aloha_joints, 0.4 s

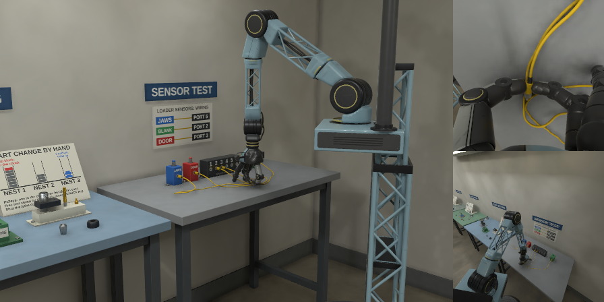R joints 16 49 -9 127 56 7 -36, 504 -197 861, 1 -1 -100, 74 -67 1, 6, tips 0 -15 158, 30 111 167, 0 14 157, -30 111 167. Torso joints 655. Base. Camera 3 1891 1397, 28 -94 -17, -96 -29 0
[0.280, 0.853, -0.149, 2.214, 0.984, 0.130, -0.621, 0.04, 0.000, -0.015, 0.158, 0.030, 0.111, 0.167, 0.000, 0.014, 0.157, -0.030, 0.111, 0.167, 0.655, 0.000, 0.000, 0.000]

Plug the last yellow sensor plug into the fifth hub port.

[0.193, 0.787, -0.248, 2.237, 0.944, 0.212, -0.565, 0.00, 0.000, 0.004, 0.146, 0.030, 0.098, 0.175, 0.000, -0.011, 0.141, -0.030, 0.098, 0.175, 0.655, 0.000, 0.000, 0.000]
